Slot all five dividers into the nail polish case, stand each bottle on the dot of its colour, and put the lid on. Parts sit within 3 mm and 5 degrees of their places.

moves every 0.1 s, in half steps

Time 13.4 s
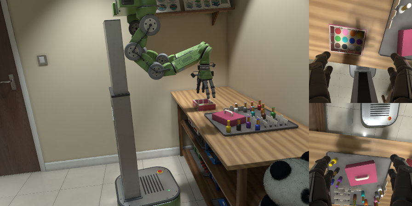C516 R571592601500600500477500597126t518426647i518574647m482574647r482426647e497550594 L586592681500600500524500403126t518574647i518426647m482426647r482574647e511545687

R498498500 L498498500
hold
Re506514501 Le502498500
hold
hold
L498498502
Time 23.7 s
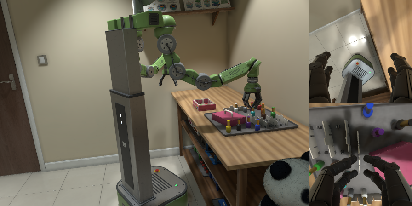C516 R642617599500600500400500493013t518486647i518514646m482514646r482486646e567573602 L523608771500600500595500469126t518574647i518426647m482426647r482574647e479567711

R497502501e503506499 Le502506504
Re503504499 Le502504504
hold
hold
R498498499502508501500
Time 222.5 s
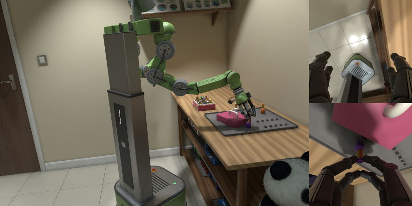C516 R633625578538588472559500581009t518487646i518512646m482505644r482493644e534580607 L509609777500600500597500477126t518574647i518426647m482426647r482574647e470566714

R498496499
R498478499
R498456499
R498426499
R497406505
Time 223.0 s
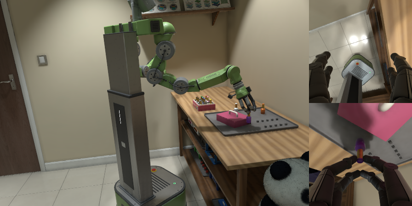C516 R633614578538588472559500581009t518487646i518512646m482505644r482493644e535577607 L509609777500600500597500477126t518574647i518426647m482426647r482574647e470566714

R491412530
R484434564500502500500
R478462589
R475484604
R474496610502502501500
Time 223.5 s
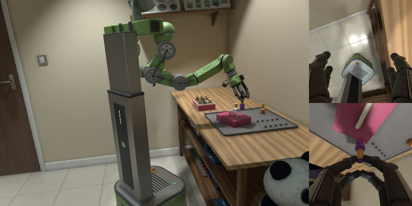C516 R629602598538588472560500580009t518487646i518512646m482505644r482493644e533572611 L509609777500600500597500477126t518574647i518426647m482426647r482574647e470566714

R475500609
R475502609
R473502607500502500500
R473500607
R475500609502502501500
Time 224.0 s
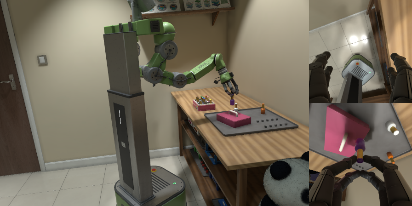C516 R622602626538588470562500579009t518487646i518512646m482505644r482493644e530570616 L509609777500600500597500477126t518574647i518426647m482426647r482574647e470566714

R473500607
R470500608
R464500604502500501500
R454500600502502501500
R445500593
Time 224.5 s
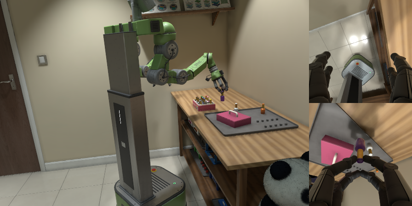C516 R613602654537588470563500578009t518487646i518512646m482505644r482493644e532566624 L509609777500600500597500477126t518574647i518426647m482426647r482574647e470566714

R437498590
R433498585
R430502583502502501500
R432508575
R441516566
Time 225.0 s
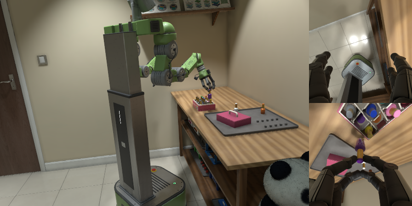C516 R596603677537588470564500577009t518487646i518512646m482505644r482493644e530564632 L509609777500600500597500477126t518574647i518426647m482426647r482574647e470566714

R458524544
R477526523502502501500
R490518508
hold
R499500497
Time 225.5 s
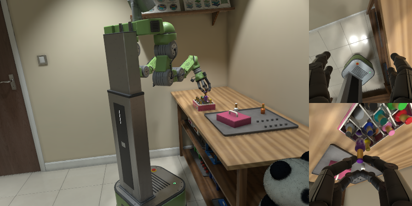C516 R591607682536588470564500577009t518487646i518512646m482505644r482493644e529564635 L509609777500600500597500477126t518574647i518426647m482426647r482574647e470566714

hold
hold
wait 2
R501498496
hold
hold
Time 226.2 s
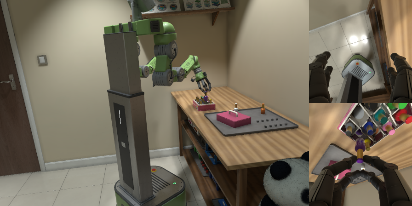C516 R591607681536588470564500577009t518487646i518512646m482505644r482493644e529564635 L509609777500600500597500477126t518574647i518426647m482426647r482574647e470566714

hold
R498520499499500502500
R498542499
R498558499499498502500
R499562497
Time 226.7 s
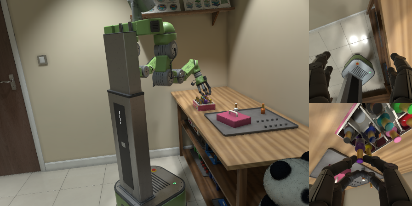C516 R591617682535588469564501577009t518487646i518512646m482505644r482493644e530567635 L509609777500600500597500477126t518574647i518426647m482426647r482574647e470566714

R499556497
R499542497
R498520499
hold
R498502499500500500500
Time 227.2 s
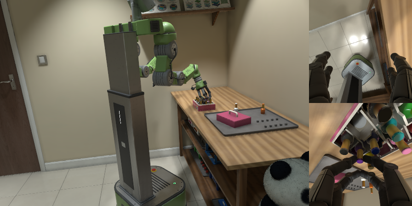C516 R591624682535588469564501577009t518487646i518512646m482505644r482493644e529571634 L509609777500600500597500477126t518574647i518426647m482426647r482574647e470566714

R499502497
Rt500509497i500488496m500493497r500507497
Rt500503499i500496499m500498499r500503499
R499504497t500499500i500501500m500501500r500499500
Rt500499500i500501500m500501500r500499500
Rt500498500i500502500m500502500r500498500
Rt500498500i500502500m500502500r500498500
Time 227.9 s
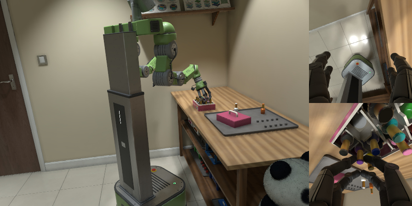C516 R591625682535588469564501577013t518485647i518514646m482507644r482491644e529571634 L509609777500600500597500477126t518574647i518426647m482426647r482574647e470566714

Rt500497500i500503500m500502500r500497500
R498494499i500502500m500504501r500496501
R498474499t500497500i500503500m500509501r500493501
R502454497500498500500i500503500m500509502r500493502
R526446484502488501500m500508501r500494501
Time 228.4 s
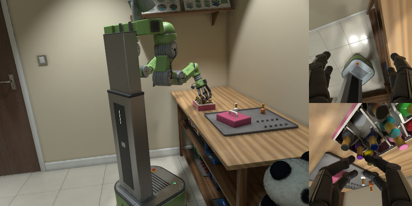C516 R591620682536588470563501577021t518481647i518518646m482514645r482485646e529569634 L509609777500600500597500477126t518574647i518426647m482426647r482574647e470566714

R556450468503476502500m500505501r500496501
R578468456502470504500
R589486451501468503500
R592496449502466501500
R594498450502466501500
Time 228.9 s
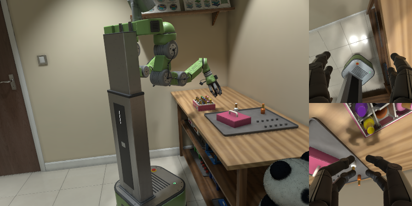C516 R611613671539590481541501591023t518481647i518519646m482519646r482481646e533571629 L509609777500600500597500477126t518574647i518426647m482426647r482574647e470566714

R594498450502466501500
R594498450502468504500
R594500450502468504500
R594500450502466501500
R594500450502466501500
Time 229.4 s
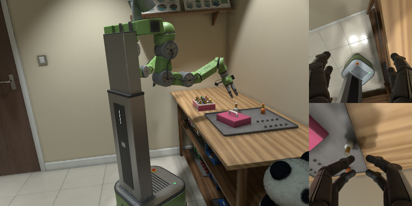C516 R636613659539592495512501599023t518480647i518519646m482519646r482481646e545572626 L509609777500600500597500477126t518574647i518426647m482426647r482574647e470566714

R594498450501466503500
R594498450501466503500
R594498450501468503500
R594498450501468503500
R593498452501468503500
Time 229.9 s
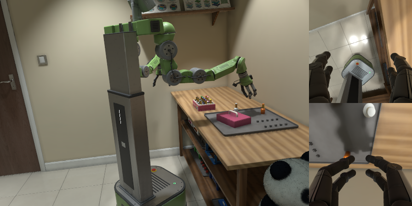C516 R661613646536593506482500598023t518480647i518519646m482519646r482481646e565566623 L509609777500600500597500477126t518574647i518426647m482426647r482574647e470566714

R588500456499470502500
R577498461499472502500
R555500472500478500500
R534502482500486500500
R514502493
